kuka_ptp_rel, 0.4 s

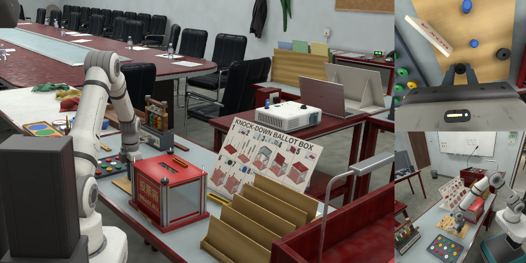R joints 7 37 106 0 38 51, 583 -66 24, 0 0 -100, -85 -53 0, 26. Torso joints 447. Base. Camera -964 -350 755, 95 1 -32, 2 -100 2

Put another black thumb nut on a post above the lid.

PTP_REL {A1 0.06, A2 -4.15, A3 -0.81, A4 0.04, A5 5.01, A6 -2.11}
GRIP(0.0)
